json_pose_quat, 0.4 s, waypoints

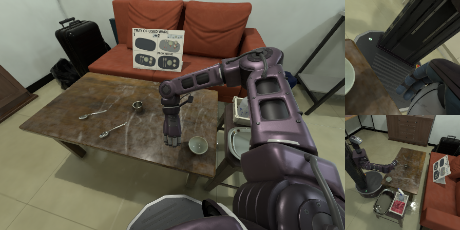R 364 -158 107, 0 0 -100, -95 32 0, 32, tips 13 17 104, 18 61 105, 3 62 105, -10 62 102, -24 64 92. Base. Head -24 49. Camera 119 -35 566, 60 -27 -75, -41 -91 0
{"arm": {"position": [0.364, -0.158, 0.107], "rotation": [0.001, -0.583, 0.813, -0.001], "gripper": 0.032, "thumb": [0.013, 0.017, 0.104], "index": [0.018, 0.061, 0.105], "middle": [0.003, 0.062, 0.105], "ring": [-0.010, 0.062, 0.102], "little": [-0.024, 0.064, 0.092]}, "base": [0.000, 0.000, 0.000], "head": [-0.421, 0.851]}

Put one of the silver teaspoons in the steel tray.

{"arm": {"position": [0.365, -0.156, 0.107], "rotation": [0.001, -0.580, 0.815, -0.001], "index": [0.018, 0.060, 0.105], "middle": [0.003, 0.061, 0.105]}, "base": [0.064, 0.026, 0.063]}
